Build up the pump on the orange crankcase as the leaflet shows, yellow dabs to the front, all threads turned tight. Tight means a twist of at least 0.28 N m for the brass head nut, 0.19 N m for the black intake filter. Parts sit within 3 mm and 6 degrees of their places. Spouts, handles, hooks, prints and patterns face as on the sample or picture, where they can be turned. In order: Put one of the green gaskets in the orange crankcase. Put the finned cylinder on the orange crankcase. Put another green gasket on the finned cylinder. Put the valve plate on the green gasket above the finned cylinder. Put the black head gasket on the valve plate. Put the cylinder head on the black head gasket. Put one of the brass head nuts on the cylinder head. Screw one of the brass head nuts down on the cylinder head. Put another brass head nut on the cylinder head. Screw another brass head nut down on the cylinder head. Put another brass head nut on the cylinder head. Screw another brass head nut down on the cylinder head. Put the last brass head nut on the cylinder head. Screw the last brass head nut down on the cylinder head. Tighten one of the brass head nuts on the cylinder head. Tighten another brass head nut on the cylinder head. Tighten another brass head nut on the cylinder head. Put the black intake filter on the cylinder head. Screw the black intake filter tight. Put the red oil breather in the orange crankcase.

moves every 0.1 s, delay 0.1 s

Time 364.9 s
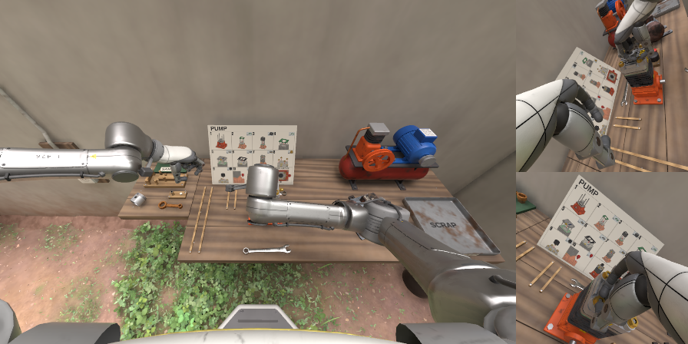C549 R499640348500600500505500600001t518539622i520564623m507549567r489546560e582614305 L441625354500600500421500439013t516470622i518428623m507453580r489457571e357545286 E500549

Rt506535478
Rt504528485i505472482
Rt501510496i501490495
R500500499500500500500t500499500i500501500
hold
R501501499500499500500t500499500i500502500
R501499499500497500500t500499500
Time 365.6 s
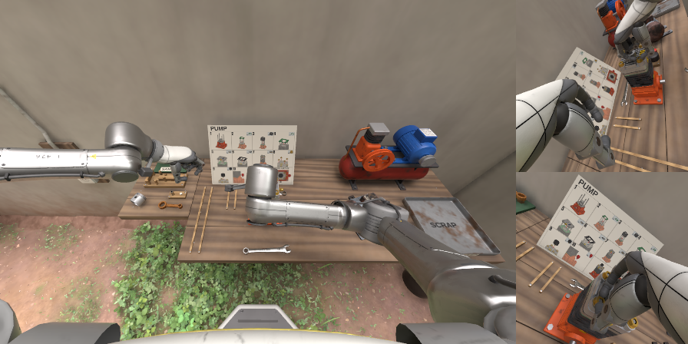C549 R499640348500600500505500600003t518538622i519565624m507549567r489546560e581614305 L441625354500600500421500439013t516470622i518428623m507453580r489457571e357545286 E500549

R501498499500491500500t500497500i500503500
R501498500500476500500t499493500i499506500m500499504r500499503e526483505
R502500500500464500500t499495500i499504500m500499506r500499506
R503499499500471501500i499501500m500500506r500499507
R502499498m500500507r500499506
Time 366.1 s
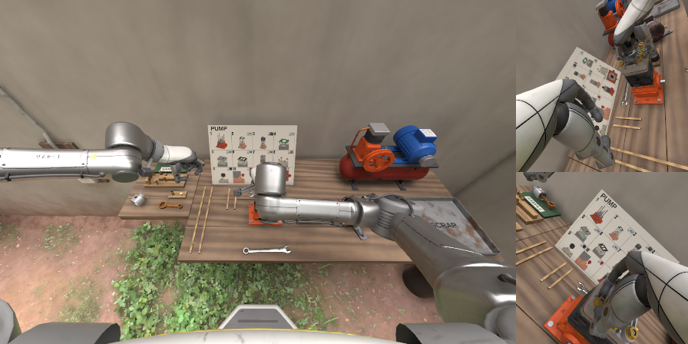C549 R499640348501600500476500597011t517532622i519571624m507548571r489545563e590609306 L441626354500600500421500439013t516470622i518428623m507453580r489457571e357545286 E500549

Rm500500506r500499505
Rm500499505r500499504
Rm500500502
Rm500500501r500499501
R502500500500503500500t501504500i500497500m500500501
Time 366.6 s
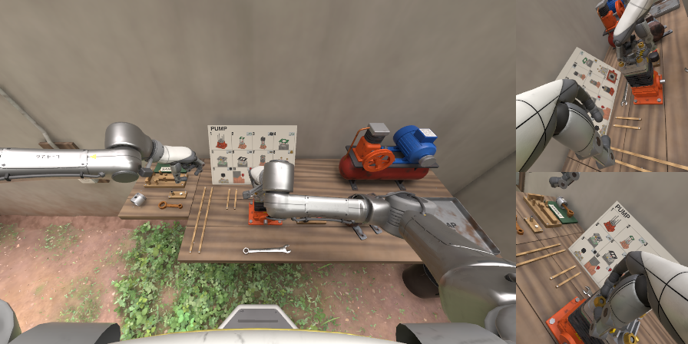C549 R499640348500600500465500594011t517531622i518570624m507547579r489544571e594607306 L441626354500600500421500439013t516470622i518428623m507453580r489457571e357545286 E500549

R501500500500509500500t501505500i500495500
R500500499500511500500t501506500
Rt501505500i501495500
Rt501505500i501495500
R502499499500501500500t500502499i500499499
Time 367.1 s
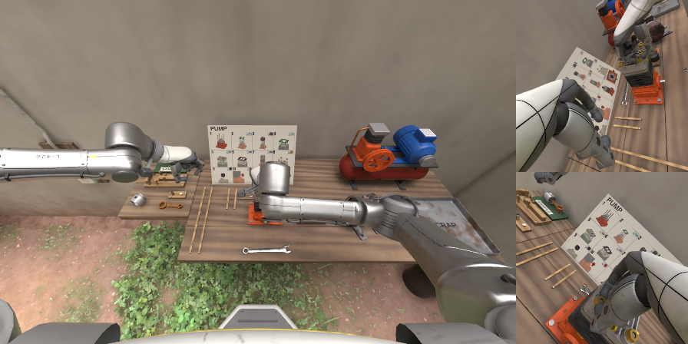C549 R499641348500600500476500597003t517537623i518566624m507547580r489543571e590609305 L441626354500600500421500439013t516470622i518428623m507453580r489457571e357545286 E500549

R502499499500504500500t501515494i502486493m500500498r500500499
R501500499500508500500t503528486i505474483m500500496r500500497
R500500499500510500500t505536479i508467475
R500500498500512500500t505536479i508469476m500500497r500500497e488505502
R500500498500512500500t505537478i507468475m500500497r500500497
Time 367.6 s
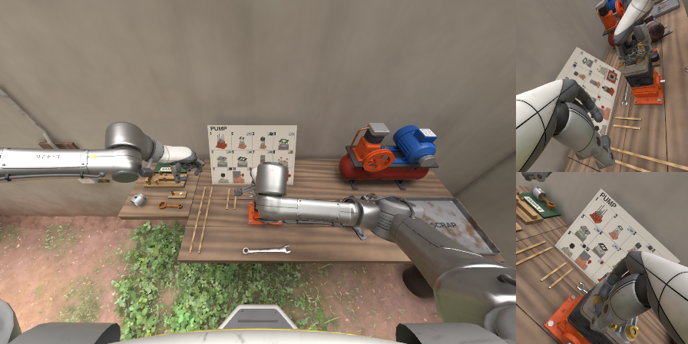C549 R499641348500600500485500599000t518539622i519563623m507547577r489543569e588611305 L441625354500600500421500439013t516470622i518428623m507453580r489457571e357545286 E500549

R500500499500513500500t505537478m500500497r500500497
R500500499500513499500t505536478m500500497r500500497
R499500499501513499500t505537478i507467475m500500497r500501497
R499500499500513500500t505537478m500500497r500501497
R499500499500514501500t505537477m500500497r500501497
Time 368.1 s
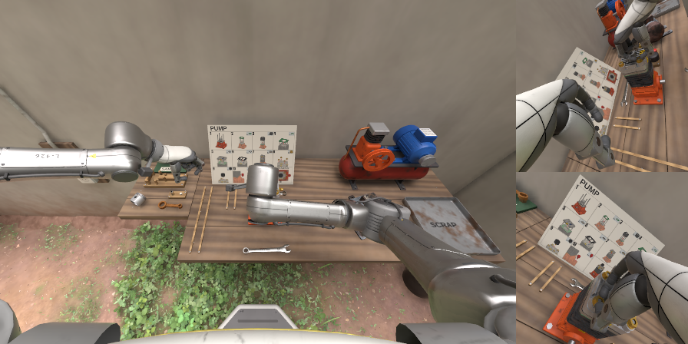C549 R499640348501600500506500600000t518539623i520564623m507547572r489544564e581614305 L441625354500600500421500439013t516470622i518428623m507453580r489457571e356544286 E500549

R499501499500511500500t505537477m500501497r500501498
Rt505537477
Rt505537477r500502499
Rt505537477m500501499
Rt505537477
Rt502521491i503481490
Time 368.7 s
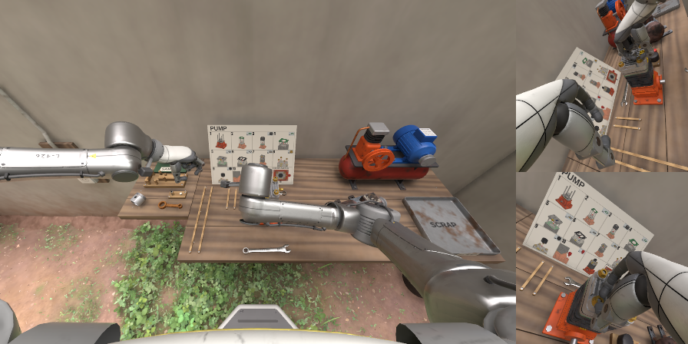C549 R499640348500600500519500598001t518539623i519563623m507548568r489547560e576616305 L441625354500600500421500439013t516470622i518428623m507453580r489457571e356544286 E500549

Rt500501500i500499500m500499501r500499500
Rt500499500i500501500
hold
R499501499500498500500t500499500i500501500
R500499499500495500500i500501500
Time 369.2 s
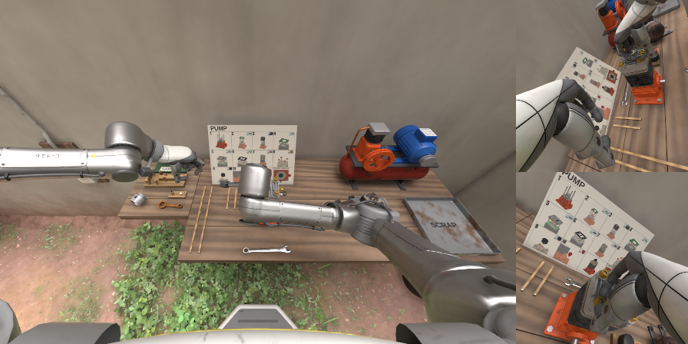C549 R499640348500600500519500598004t517536623i519565623m507548569r489546560e576616305 L441625354500600500421500439013t516470622i518428623m507453580r489457571e357544286 E500549

R502498499500486500500t499496499i499505500r500500501
R502499499500473501500t499494499i498507500m500499505r500498505e532483505
R502499499500472501500t499495499i498504500m500500506r500499506
R502499499500484501500t500498499m500500507r500499506
Ri500498500m500500507r500499506
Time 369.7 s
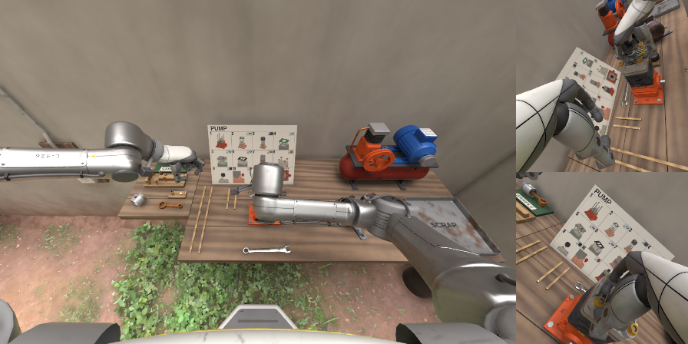C549 R499640348501600500487500599012t516531622i518571623m507547574r489544566e586611306 L441625354500600500421500439013t516470622i518428623m507453580r489457571e357544286 E500549

Rt500501500i500499500
hold
Rr500500501
R502498499500499500500t500498500i500502500
R502491499500498500500t500497500i500503500
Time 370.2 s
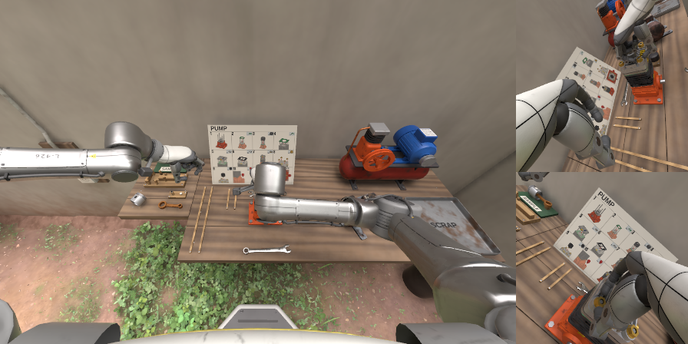C549 R499640348500600500485500599011t517531622i518570623m507547579r489543571e588610306 L441625354500600500421500439013t516470622i518428623m507453580r489457571e357544286 E500549

R502482500500495500500
R507478505500485500500
R515480511500475500500
R523487517500468500500m500500501
R528495521500465501500e548461498
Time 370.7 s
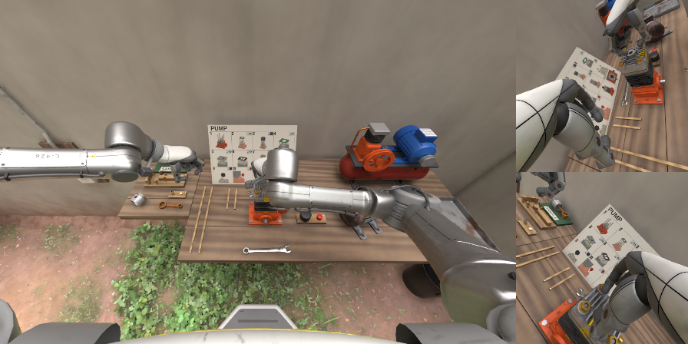C549 R502632351501600500461501592015t516529622i518573623m507547580r489543571e595604308 L441625354500600500421500439013t516470622i518428623m507453580r489457571e357544286 E500549

R529501522500464501500
R529504522500464501500
R525510519500467501500
R519514516500471501500
R511516509500481501500
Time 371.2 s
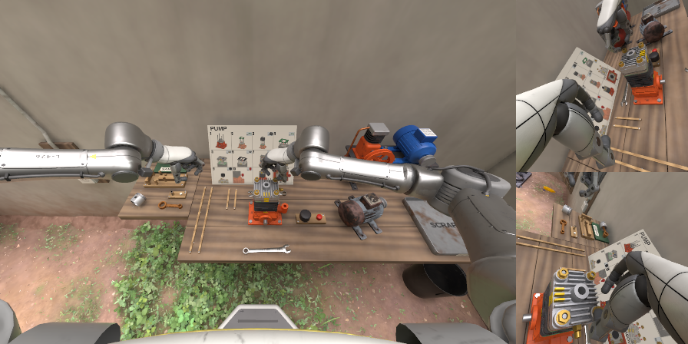C549 R515635362501600500415501553015t516529622i518573623m507547580r489543571e613585307 L441625354500600500421500439013t516470622i518428623m507453580r489457571e356545286 E500549

R505515503500491501500
R502511499
hold
hold
hold
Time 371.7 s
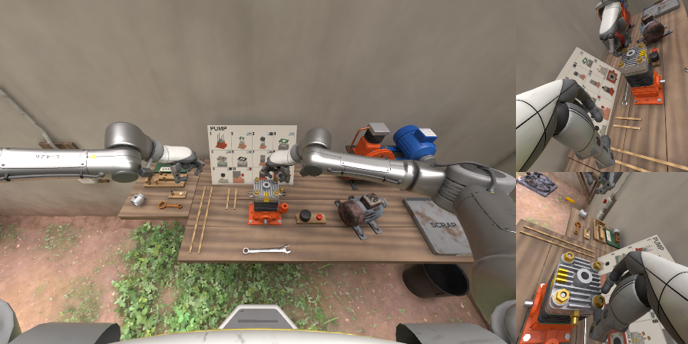C549 R517641364500600500409500542015t516529622i518573623m507547580r489543571e615583308 L441625353500600500421500439013t516470622i518428623m507453580r489457571e356545286 E500549

hold
hold
R500499499
hold
R500499499
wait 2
R501500498500502501500t501503500i500497500
R501500498500504501500t501505500i500495500
R501499498
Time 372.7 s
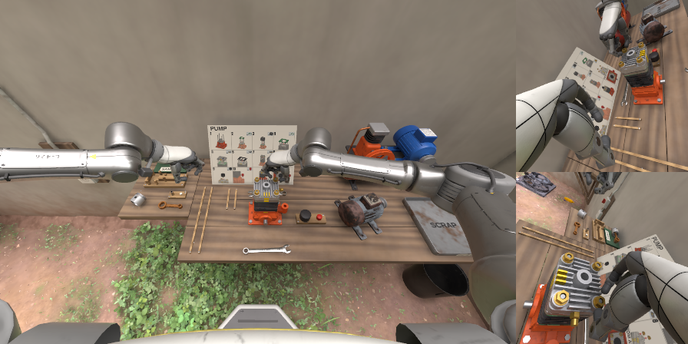C549 R517641363500600500410500544013t516530622i518572624m507547580r489543571e615583308 L441625353500600500421500439013t516470622i518428623m507453580r489457571e357545286 E500549

R500499498500502500500t501505500i501495500
Rt501505500i501495500
R500500499500502500500t501505500i501495500
R501499499500505500500t501505500i500495500
R501499498500510500500t501506498i501494497m500500499
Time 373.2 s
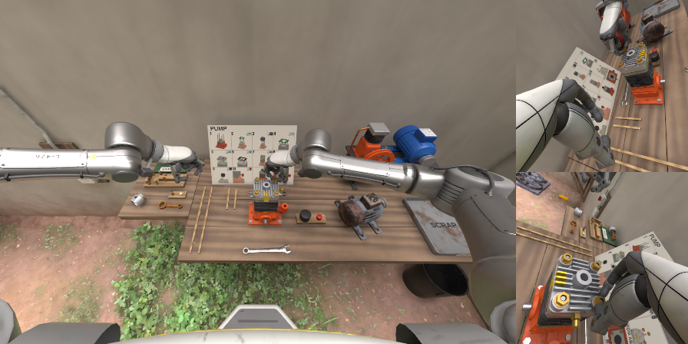C549 R517641363500600500412500548003t517536622i519565624m507547580r489543571e615584307 L441625353500600500421500439013t516470622i518428623m507453580r489457571e356545286 E500549

R501499499500514500500t502520491i504481489m500500497r500501498
R501499499500518500500t504532483i507470478m500500496r500500497
R501499498501519500500t505535480i508468476r500500497
R500499498501520500500t505536480m500500497r500500497
R500499498500520500500t505535480i508467475m500500497r500500497
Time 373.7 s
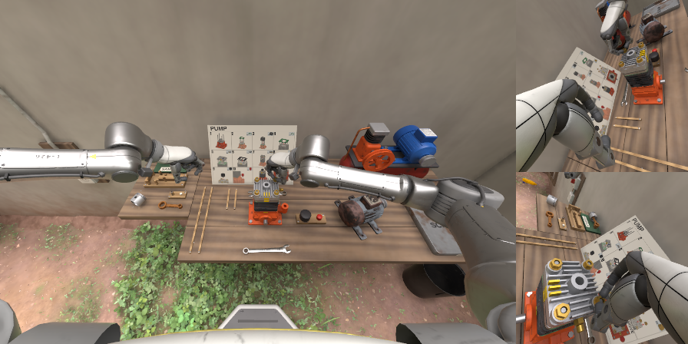C549 R517641363500600500429500570000t518539622i519564623m507547576r489543568e614591304 L441625353500600500421500439013t516470622i518428623m507453580r489457571e356545286 E500549

R500499499500520500500t505535480m500500497r500500497
R499499499500519500500t504535480m500500497r500501497
R499499499500519500500t505535480m500500497r500501497
R499499499500519500500t505535480m500500497r500501497
R499500499500520500500t505535480m500500497
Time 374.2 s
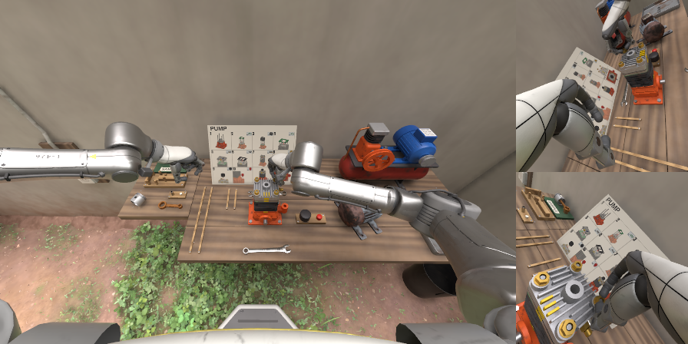C549 R517641363500600500457500590000t518539622i519564623m507547571r489545563e608600302 L441625354500600500421500439013t516470622i518428623m507453580r489457571e356545286 E500549

R499500499500520500500t505535480m500501497r500501498e484511503
R499499499500519500500t505535480
R499500499500519499500t504535479m500501499r500501499
R499500499500519500500t504535479
R499500499500520500500t504535479
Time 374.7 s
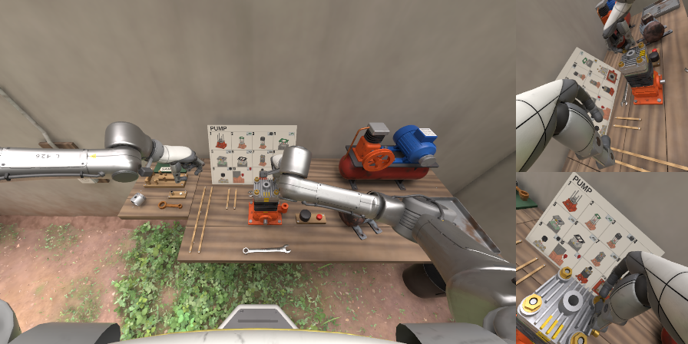C549 R517640363500600500490500600001t518539622i519564623m507548568r489546560e601606302 L441625354500600500421500439013t516470622i518428623m507453580r489457571e356545286 E500549

R499499499500520500500t504535479
R499499500500520499500t504535479
R499499500500518500500t504535479
R499499499500511500500t504535479
Rt504535479
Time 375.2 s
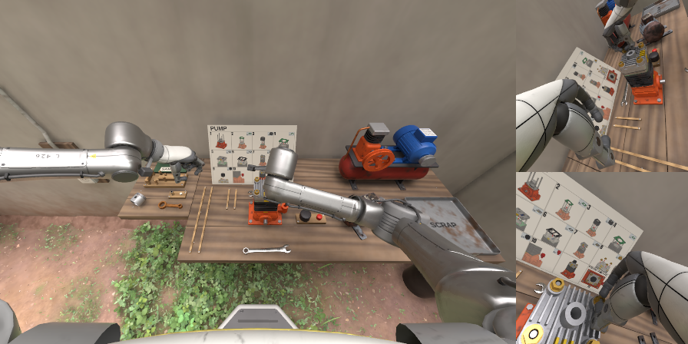C549 R517640363499600500524500597001t518539622i519564623m507548568r489546560e590612303 L441625354500600500421500439013t516470622i518428623m507453580r489457571e357545286 E500549

Rt504535479
R500499500500500500500t504535479
Rt503527486i506473483
Rt501510496i502490495
Rt500499500i500501500
R500500500500499500500
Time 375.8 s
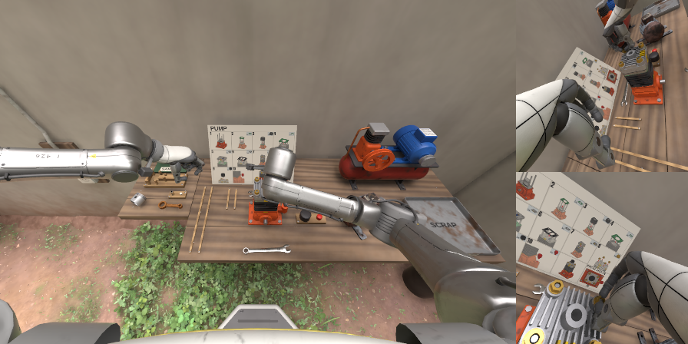C549 R517640363499600500526500597001t518539622i519564623m507548568r489546560e589613303 L441625354500600500421500439013t516470622i518428623m507453580r489457571e357545286 E500549

R500500499500498500500i500501500
R500497499500496500500t500500499i500501500
R501494499500491500500t500498500i500503500
R501495500500476500500t499494500i499505500m500499503r500499503e526483502
R502498499500460500500t499495500i499504500m500499507r500499506e541474500
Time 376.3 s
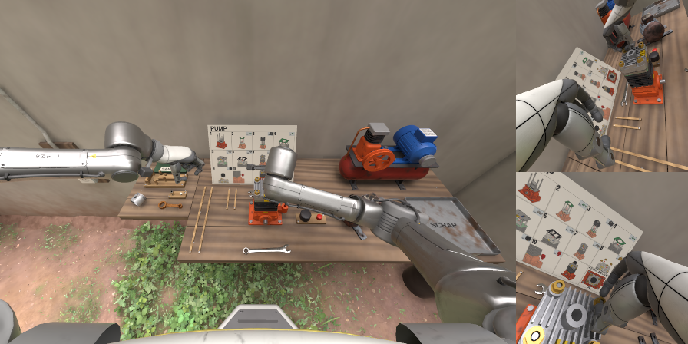C549 R517639363500600500519500598005t517537622i519566624m507548568r489546560e591612303 L441625354500600500421500439013t516470622i518428623m507453580r489457571e357544286 E500549

R503500499500452500500i499502500m500498508r500499506
R502500499500450501500m499500507r500499506
R501500499500450501500m499500505r500499505
R501500500500450501500r500499504
R501500500500450502500m500500502
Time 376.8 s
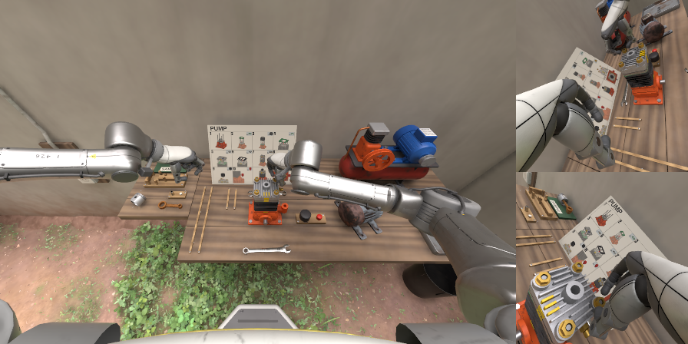C549 R516640363501600500444501583011t517532622i518570624m507547578r489544569e609597303 L441625354500600500421500439013t516470622i518428623m507453580r489457571e356544286 E500549

R501500500499454502500i500499500
R501499500500470502500
hold
hold
hold
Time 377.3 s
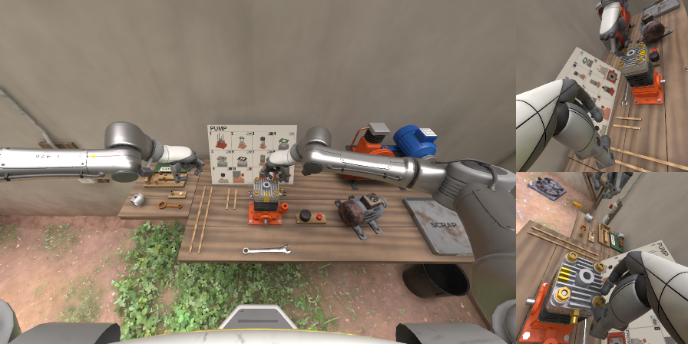C549 R517640363500600501406500535010t517532622i518570624m507546580r489543571e615581308 L441625353500600500421500439013t516470622i518428623m507453580r489457571e357544286 E500549

hold
R501499500500508500500t500501500i500498500
R500500499500516500500t501505500i501495500
R500500498500520500500i501495500
R501500498500519500500t501505500i501494500
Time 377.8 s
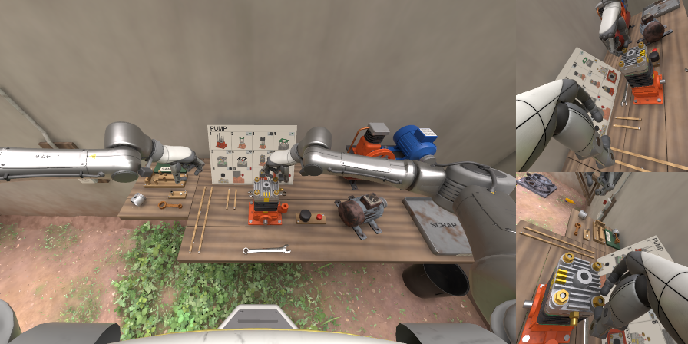C549 R517640364500600500411500545008t517533622i518569624m507546580r489543571e615583307 L441625353500600500421500439013t516470622i518428623m507453580r489457571e356544286 E500549

R501499499500513500500t501505500i501495500
Rt500501500i500499499
R500500499500501500500t501513495i502486492m500501499r500500499
R501500499500502500500t503527487i505474483m500500497r500500497
R501499498500505500500t505536479i508467475m500500496
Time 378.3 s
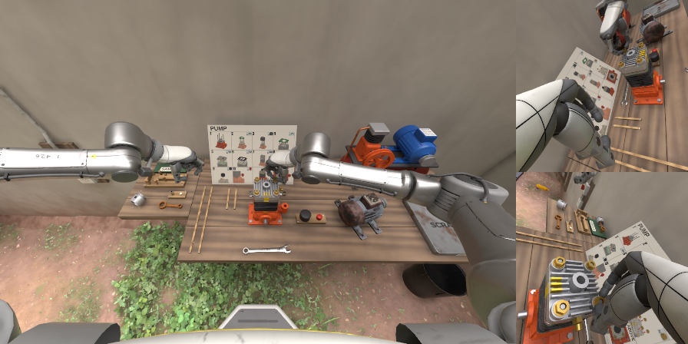C549 R517640363500600500421500561002t517537622i519564623m507547579r489543571e614589305 L441625354500600500421500439013t516470622i518428623m507453580r489457571e356544286 E500549

R500499498500509500500t505535480i508469477m500500497r500500497
R500499498500514500500t505536479i508468476m500500497r500500497
R500499498500517500500t505536479m500500497r500500497
R500499498501519500500t505536479m500500497r500500497
R500499499501519500500t505535479i508467476m500500497r500501497e490514498
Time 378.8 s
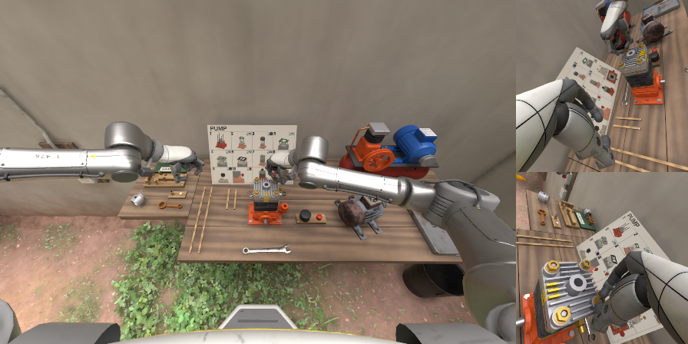C549 R517640363500600499434500575000t518538622i519563623m507547574r489544566e612594303 L441625353500600500421500439013t516470622i518428623m507453580r489457571e356544286 E500549

R500499499500519500500t505536479m500500497r500501497
R500499499500519500500t505536479m500500497r500501497
R500499499500519500500t505536479m500501497
R499499499500519500500t505535479r500501498
R499500499500519500500t505535479m500501499r499502499
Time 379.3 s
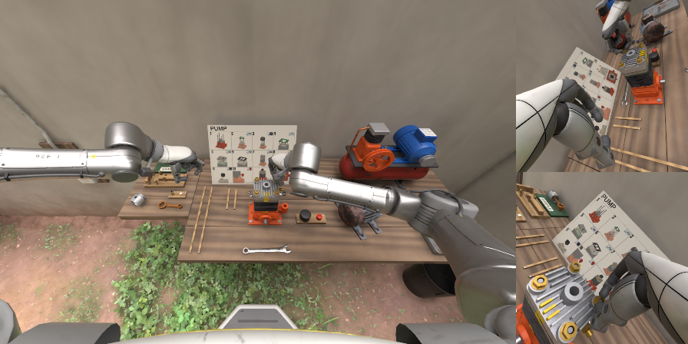C549 R517640363500600500462500592000t518539622i519563623m507547569r489545561e607601302 L441625354500600500421500439013t516470622i518428623m507453580r489457571e356545286 E500549

R499500499500519500500t505535479m500501499
R499499499500519500500t505535479
R499499499500519500500t505535479
R499500499501519500500t505535478e481509504
R499500499501519500500t505536478
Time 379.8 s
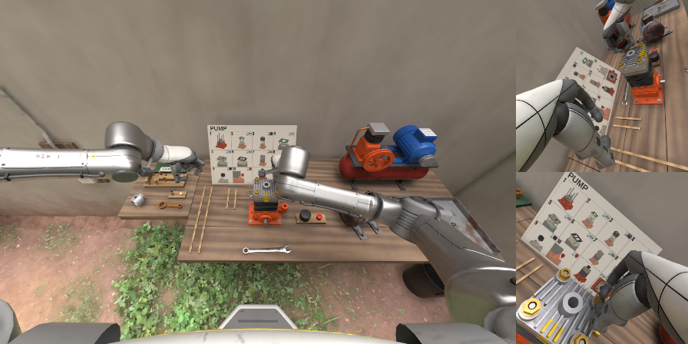C549 R517640363500600499495501600001t518538622i519563623m507549568r488547560e598608302 L441625354500600500421500439013t516470622i518428623m507453580r489457571e356545286 E500549

R499499499500519500500t505536478
R499499499500518500500t505535478
R499499499500512500500t505535478
Rt505535478
Rt505535478
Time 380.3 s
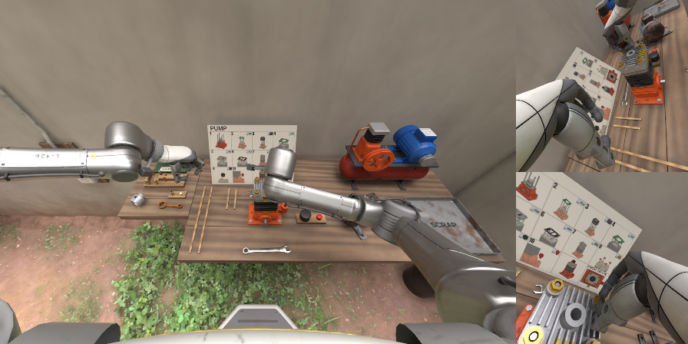C549 R517640363500600500525500597001t518539622i519563623m507549568r488547560e590612303 L441625354500600500421500439013t516470622i518428623m507453580r489457571e357544286 E500549

Rt505535478
Rt503528485i506473483
Rt501510496i502490496
Rt500499500i500501500
hold
R500500499500498499500t500499500
R501497499500496499500t500499500i500500499
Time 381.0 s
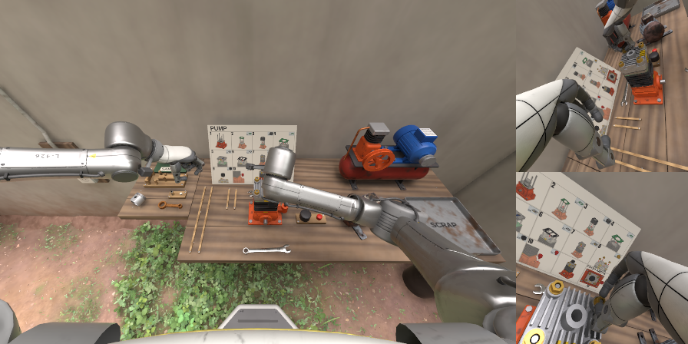C549 R517640363499600500525500597003t517537623i519565624m507549568r488547560e589612303 L441625354500600500421500439013t516470622i518428623m507453580r489457571e357544286 E500549

R501494500500491500500t500497500i500502500
R501495500500476501500t499494499i499505499m500499504r500499503
R501498499500460501500i499505500m500498507r500499506e540476498
R503500499500452500500t500497500i500502500m500498508
R503500499500450501500m500500507r500499506
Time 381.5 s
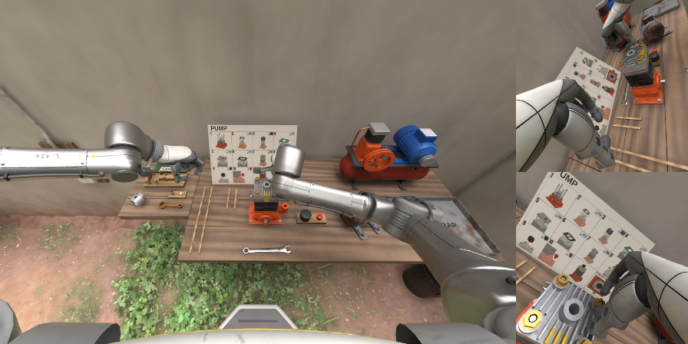C549 R516639363501600500493500600010t517532622i518570623m507547571r489546563e599607303 L441625353500600500421500439013t516470622i518428623m507453580r489457571e357544286 E500549

R501501499500450501500m500500505r501498505
R500500500500450502500m500500504
R501500500499450502500m500500502r500499502
R502500500499454502500
R501499500500470502500r500500501
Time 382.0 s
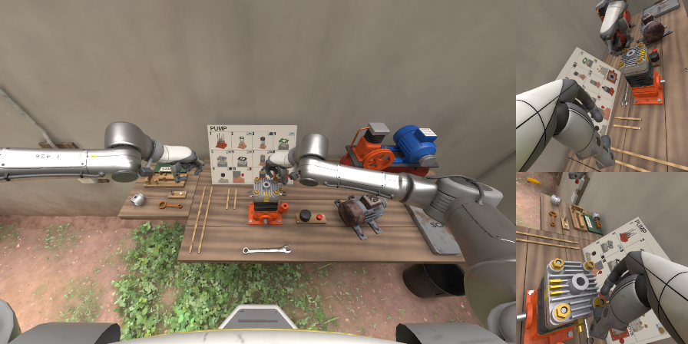C549 R516640363501600500419501558011t516531622i518570623m507547580r489544570e614588306 L441625354500600500421500439013t516470622i518428623m507453580r489457571e356544286 E500549

R501498500500488501500
hold
hold
R500499498500507501500t500502500i499499500
R500500499500514501500t501505500i500496501
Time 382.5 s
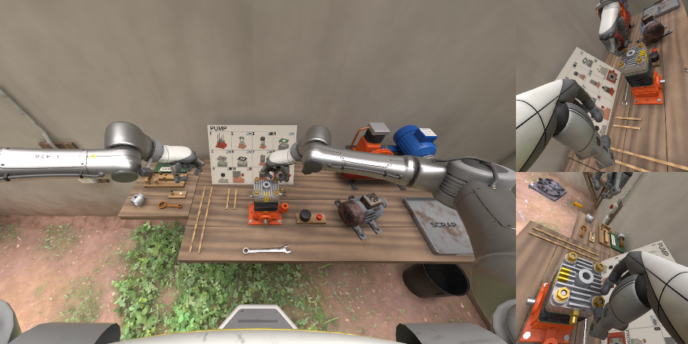C549 R517640364500600500406500535011t516531622i518570623m507547580r489544571e614580309 L441625353500600500421500439013t516470622i518428623m507453580r489457571e356544286 E500549

R501500498500518500500t501505500
R501500498500518500500t501505500i501495500
R501500498500518500500t501505500i501494500e497515494
R500500499500517500500t500501500i500499500
R500500499501511500500t501514495i502486493m500500499r500500498
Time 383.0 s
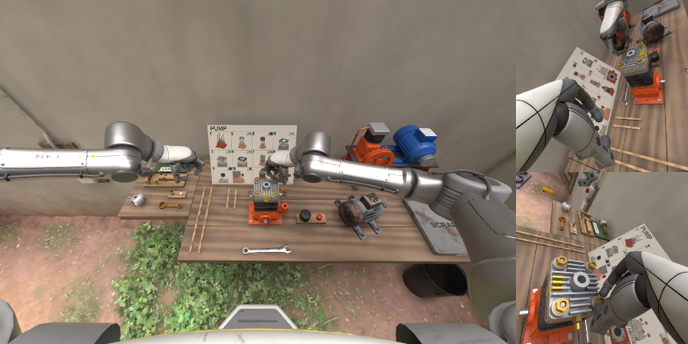C549 R517640363499600499420500560003t517537623i519565624m507547580r489544571e614587305 L441625353500600500421500439013t516470622i518428623m507453580r489457571e356544286 E500549

Rt503527486i505474482m500500497r500500497
R501500498500501500500t505537479i508468475m500500496r500500497
R500500498500502499500t505536479i507469477r500500497
R500500498500505499500t505537478i507468476m500500497r500500497
R500500498500509500500t505537478m500500497r500500497
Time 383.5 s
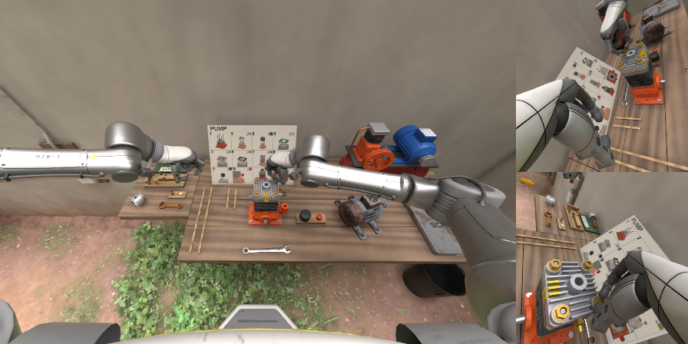C549 R517640363500600500427500569000t518538622i519563623m507547576r489544568e613590304 L441625353500600500421500439013t516470622i518428623m507453580r489457571e356545286 E500549

R500500498500514500500t505537478m500500497r500500497
R500500498500518500500t505537478m500500497r500501497
R500500498500520500500t505536478m500500497r500501497
R500501498500520500500t505536478m500500497r500501497
R499501499500520500500t505536478m500501497r500501498
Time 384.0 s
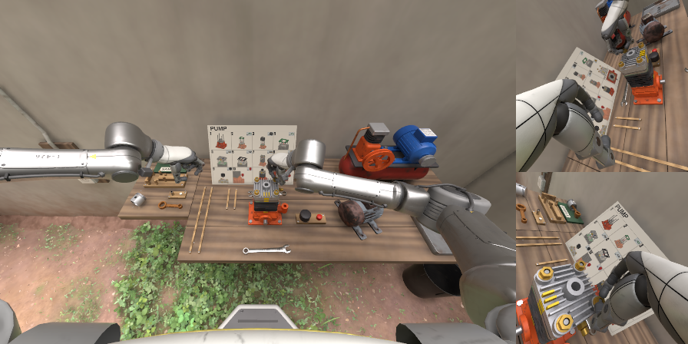C549 R517640363500600500447500585000t518539623i519563623m507547571r489545563e610597303 L441625353500600500421500439013t516470622i518428623m507453580r489457571e356545286 E500549

R499500499500520500500t505536478
R499500499500520500500t505537477r500502499e484512502
R499501499500520500500t505536477m500501499
R499500499500520500500t505536477
R499500499500520500500t505537477
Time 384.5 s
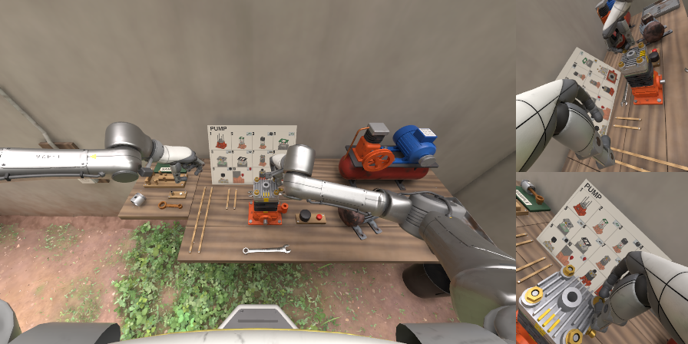C549 R517640363500600500479500598001t518539623i519563623m507548568r489547560e603604303 L441625354500600500421500439013t516470622i518428623m507453580r489457571e356545286 E500549

R499500499500520500500t505536477
R499500499500520500500t505536477
R499500499500520500500t505536477
R499500499500519500500t505537477e479508504
R499500499500512500500t505536477
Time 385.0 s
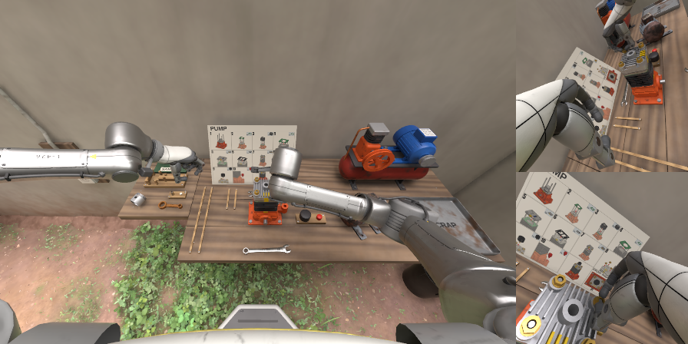C549 R517640363499600500515500599001t518539623i519563623m507549568r489547560e593611303 L441625354500600500421500439013t516470622i518428623m507453580r489457571e356545286 E500549

R499500499500505499500t505536477
Rt505536477i507467476
Rt505536477
Rt504529484i505474484
Rt501510496i501490496
R499501500500499500500t500499500i500501500
hold
